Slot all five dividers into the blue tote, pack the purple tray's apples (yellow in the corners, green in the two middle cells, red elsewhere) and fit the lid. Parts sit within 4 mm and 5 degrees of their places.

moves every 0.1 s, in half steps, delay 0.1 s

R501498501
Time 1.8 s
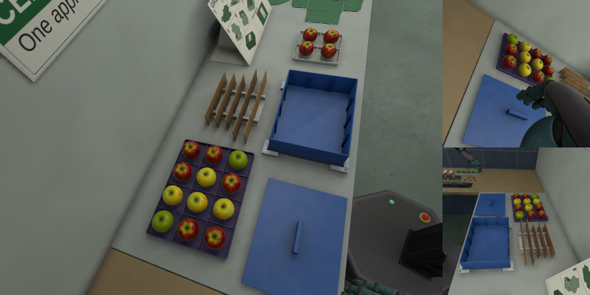C560 R545632232500600500418500557096t515488623i521606624m504606625r487607622l472604602e629520248

B505501505
B516505517
B532510533
B545514546
B554517554
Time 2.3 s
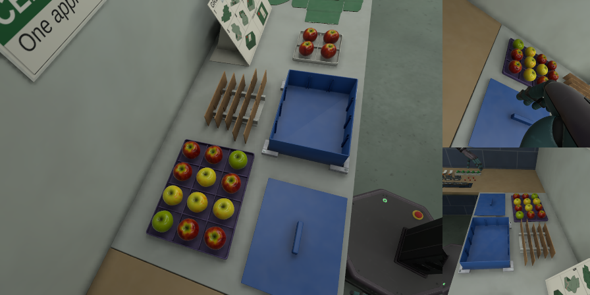C560 R542631227500600500414500551096t515488623i521606624m504606625r487607622l472604602e625521248

B556518557
B552517554
B542514544
B528509530
hold
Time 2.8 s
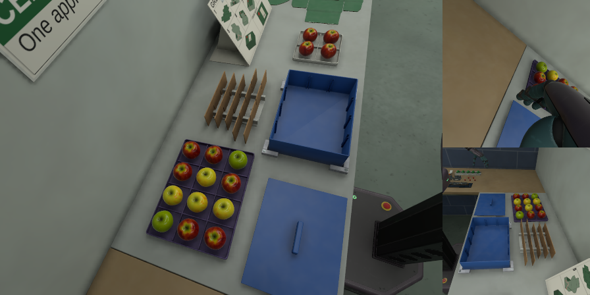C560 R528632211501600500406500535096t515488623i521606624m504606625r487607622l472604602e607521247

hold
hold
hold
hold
hold
